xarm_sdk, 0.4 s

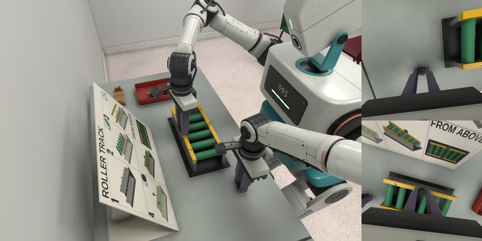R 451 -76 886, 0 0 -100, 17 -99 0, 26. L 319 149 816, -1 0 -100, 4 -100 0, 25. Base. Camera 588 496 1495, -16 -70 -70, -97 25 -3
right.set_servo_cartesian([451.2, -76.1, 886.2, 179.9, 0.0, 9.7])
right.set_gripper_position(171)
left.set_servo_cartesian([319.2, 149.0, 816.4, -180.0, 0.3, 2.0])
left.set_gripper_position(163)
base.move(0.0, 0.0, 0.0)

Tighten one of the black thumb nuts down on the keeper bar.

right.set_servo_cartesian([451.2, -76.1, 885.2, 179.9, 0.0, -42.1])
right.set_gripper_position(1)
left.set_servo_cartesian([319.4, 149.0, 816.6, -179.9, 0.3, 2.1])
left.set_gripper_position(0)
base.move(-0.2, 0.0, 0.0)
